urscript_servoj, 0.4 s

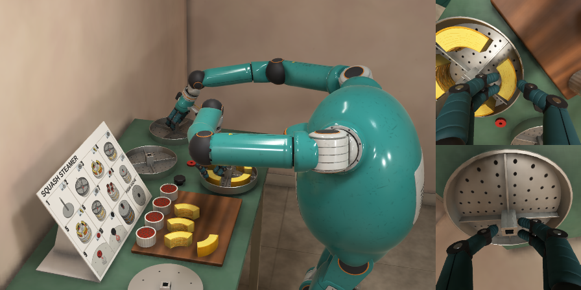R joints 81 43 -73 49 72 -59 -51, 713 -291 46, 44 -7 -89, 19 98 1, 33, tips 0 -26 145, 12 24 147, -12 24 147. L joints 88 33 -76 93 -95 85 131, 437 12 59, -1 0 -100, 59 81 -1, 29, tips 0 23 145, 12 -24 146, -12 -23 146. Torso joints 482. Base. Camera -160 1551 1097, 31 -82 -49, -93 -36 2
servoj([1.4197, 0.7454, -1.2667, 0.8512, 1.2558, -1.0265, -0.8938]) # right
rq_move(189) # right
set_thumb([0.000, -0.026, 0.145]) # right
set_index([0.012, 0.024, 0.147]) # right
set_middle([-0.012, 0.024, 0.147]) # right
servoj([1.5421, 0.5763, -1.3269, 1.6175, -1.6518, 1.4830, 2.2930]) # left
rq_move(196) # left
set_thumb([0.000, 0.023, 0.145]) # left
set_index([0.012, -0.024, 0.146]) # left
set_middle([-0.012, -0.023, 0.146]) # left
set_torso([0.482])
set_base([0.000, 0.000, 0.0000])

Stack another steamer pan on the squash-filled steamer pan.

servoj([1.4159, 0.7423, -1.2668, 0.8485, 1.2539, -1.0229, -0.8935]) # right
rq_move(216) # right
set_thumb([0.000, -0.020, 0.145]) # right
set_index([0.012, 0.016, 0.147]) # right
set_middle([-0.012, 0.016, 0.147]) # right
servoj([1.5904, 0.6041, -1.2919, 1.6212, -1.5966, 1.5375, 2.2789]) # left
rq_move(163) # left
set_thumb([0.000, 0.032, 0.145]) # left
set_index([0.012, -0.031, 0.146]) # left
set_middle([-0.012, -0.031, 0.146]) # left
